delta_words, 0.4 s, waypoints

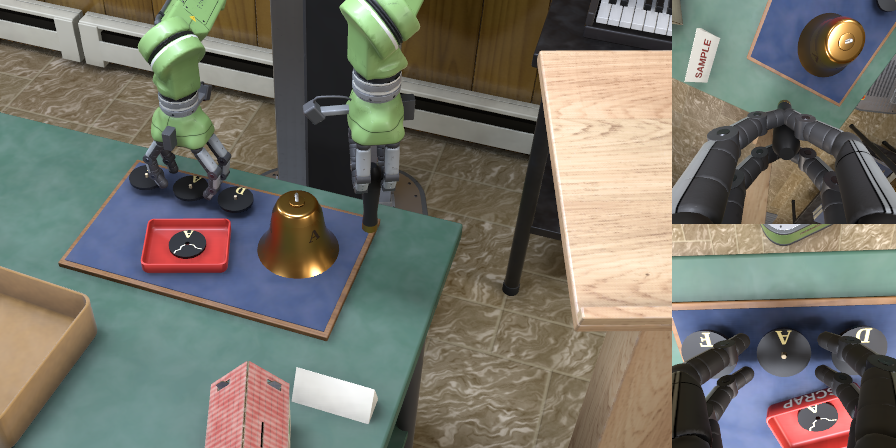R -228 1019 1139, 0 100 0, 94 0 -33, 63, tips 19 -39 146, 18 40 146, -18 40 146, -18 -40 146. L 56 838 938, 0 100 0, -11 0 99, 0, tips 19 5 146, 18 -5 146, -18 -5 146, -18 5 146. Base. Camera 1065, 1 70 71, 100 -1 0

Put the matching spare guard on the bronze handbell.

R left 1 down 13 near 1 tipaway 0 open 1t500500500i500501500m500499500r500500500 L right 1 tipaway 0 open 1t499477486i500533478m500533478r500468478 B500500500
